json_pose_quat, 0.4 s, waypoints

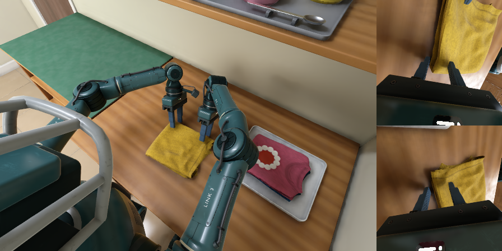R 509 -70 838, -46 -8 -89, -89 5 45, 46. L 511 66 837, -37 -22 -90, -93 5 36, 45. Base. Camera 105 -229 1492, 51 30 -81, 49 -87 -1
{"right": {"position": [0.509, -0.070, 0.838], "rotation": [0.196, 0.674, -0.699, -0.134], "gripper": 0.046}, "left": {"position": [0.511, 0.066, 0.837], "rotation": [0.213, 0.689, -0.691, -0.052], "gripper": 0.045}, "base": [0.000, 0.000, 0.000]}

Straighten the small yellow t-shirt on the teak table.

{"right": {"position": [0.505, -0.070, 0.825]}, "left": {"position": [0.508, 0.065, 0.825]}}
